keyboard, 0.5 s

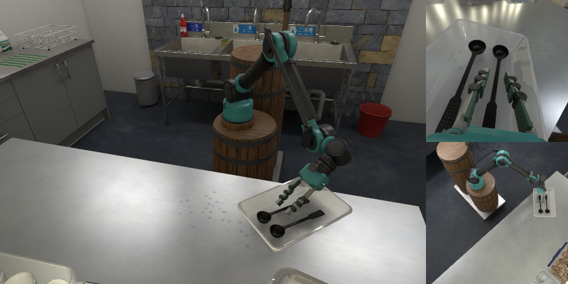R 229 735 716, -73 56 -39, -48 -1 88, 36. Camera 770, -2 55 84, 100 3 0

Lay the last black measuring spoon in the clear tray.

> d23 r79 w13
